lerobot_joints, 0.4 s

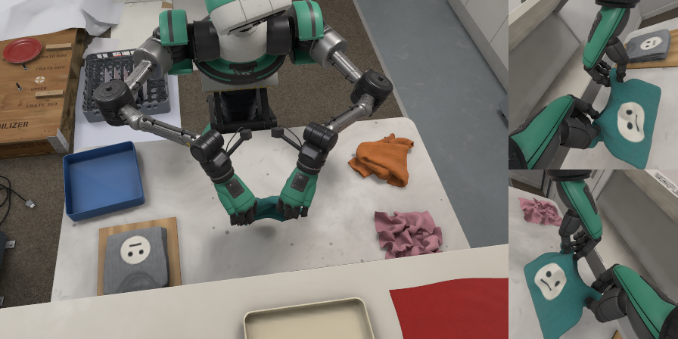R joints 112 36 -80 86 82 -67 18, 650 -63 187, 1 0 -100, 83 56 0, 4, tips 17 41 122, 19 61 126, 4 59 125, -13 54 121, -28 55 109. L joints 102 31 -67 84 74 -75 14, 652 55 185, 0 1 -100, -81 59 0, 0, tips 18 -45 122, 28 -60 126, 3 -54 124, -12 -50 122, -28 -52 109. Torso joints 122. Base. Camera 1088 -113 1093, -52 9 -85, 14 99 2
{"right_j1.pos": 112.1, "right_j2.pos": 35.5, "right_j3.pos": -80.4, "right_j4.pos": 86.1, "right_j5.pos": 81.7, "right_j6.pos": -67.2, "right_j7.pos": 18.3, "right_grip.pos": 4, "right_thumb_x.pos": 16.6, "right_thumb_y.pos": 41.1, "right_thumb_z.pos": 121.8, "right_index_x.pos": 18.5, "right_index_y.pos": 60.9, "right_index_z.pos": 125.6, "right_middle_x.pos": 3.8, "right_middle_y.pos": 59.2, "right_middle_z.pos": 124.8, "right_ring_x.pos": -13.0, "right_ring_y.pos": 53.8, "right_ring_z.pos": 121.5, "right_little_x.pos": -27.7, "right_little_y.pos": 55.3, "right_little_z.pos": 109.5, "left_j1.pos": 102.4, "left_j2.pos": 30.7, "left_j3.pos": -66.8, "left_j4.pos": 83.8, "left_j5.pos": 73.9, "left_j6.pos": -74.6, "left_j7.pos": 14.3, "left_grip.pos": 0, "left_thumb_x.pos": 17.7, "left_thumb_y.pos": -45.2, "left_thumb_z.pos": 122.2, "left_index_x.pos": 27.8, "left_index_y.pos": -60.1, "left_index_z.pos": 126.4, "left_middle_x.pos": 3.3, "left_middle_y.pos": -53.8, "left_middle_z.pos": 124.5, "left_ring_x.pos": -12.3, "left_ring_y.pos": -50.1, "left_ring_z.pos": 121.5, "left_little_x.pos": -27.8, "left_little_y.pos": -51.7, "left_little_z.pos": 109.3, "t1.pos": 121.8, "forward.pos": 0.0, "left.pos": 0.0, "turn_left.pos": 0.0}

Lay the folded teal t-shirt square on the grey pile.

{"right_j1.pos": 112.1, "right_j2.pos": 35.7, "right_j3.pos": -80.4, "right_j4.pos": 86.2, "right_j5.pos": 81.8, "right_j6.pos": -67.1, "right_j7.pos": 18.2, "right_grip.pos": 0, "right_thumb_x.pos": 19.0, "right_thumb_y.pos": 65.1, "right_thumb_z.pos": 109.8, "right_index_x.pos": 19.5, "right_index_y.pos": 41.1, "right_index_z.pos": 117.8, "right_middle_x.pos": 4.4, "right_middle_y.pos": 50.9, "right_middle_z.pos": 121.1, "right_ring_x.pos": -12.9, "right_ring_y.pos": 53.0, "right_ring_z.pos": 121.2, "right_little_x.pos": -27.6, "right_little_y.pos": 55.3, "right_little_z.pos": 109.5, "left_j1.pos": 102.5, "left_j2.pos": 30.5, "left_j3.pos": -66.8, "left_j4.pos": 83.7, "left_j5.pos": 73.8, "left_j6.pos": -74.7, "left_j7.pos": 14.3, "left_grip.pos": 0, "left_thumb_x.pos": 19.3, "left_thumb_y.pos": -68.8, "left_thumb_z.pos": 109.5, "left_index_x.pos": 20.3, "left_index_y.pos": -38.7, "left_index_z.pos": 117.6, "left_middle_x.pos": 4.1, "left_middle_y.pos": -47.0, "left_middle_z.pos": 121.0, "left_ring_x.pos": -12.3, "left_ring_y.pos": -50.0, "left_ring_z.pos": 121.5, "left_little_x.pos": -27.7, "left_little_y.pos": -51.7, "left_little_z.pos": 109.3, "t1.pos": 121.8, "forward.pos": -2.1, "left.pos": -89.8, "turn_left.pos": 0.0}
